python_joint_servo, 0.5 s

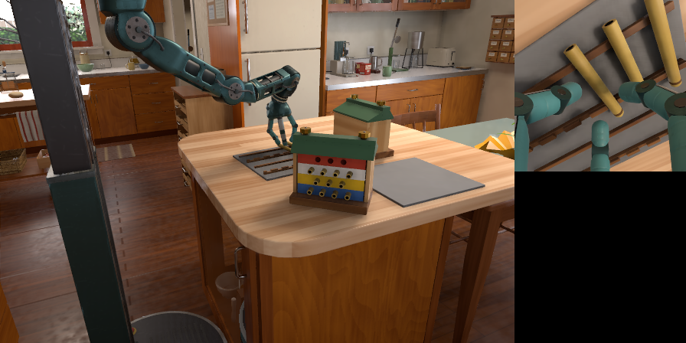R joints -15 51 50 27 -109 77, 600 160 964, 12 -18 -98, 56 -80 22, 42, tips 0 -29 153, 25 15 152, -25 15 152. Torso joints 745. Base. Camera 2 -1070 1377, 34 87 -37, 93 -38 -3
arm.servo_j([-0.267, 0.887, 0.868, 0.473, -1.894, 1.352])
arm.gripper.move(0.042)
arm.move_thumb(0.000, -0.029, 0.153)
arm.move_index(0.025, 0.015, 0.152)
arm.move_middle(-0.025, 0.015, 0.152)
torso.move(0.745)
base.move(0.000, 0.000, 0.000)

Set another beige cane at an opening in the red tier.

arm.servo_j([-0.263, 0.880, 0.790, 0.466, -1.820, 1.294])
arm.gripper.move(0.017)
arm.move_thumb(0.000, -0.014, 0.149)
arm.move_index(0.011, 0.007, 0.148)
arm.move_middle(-0.011, 0.007, 0.147)
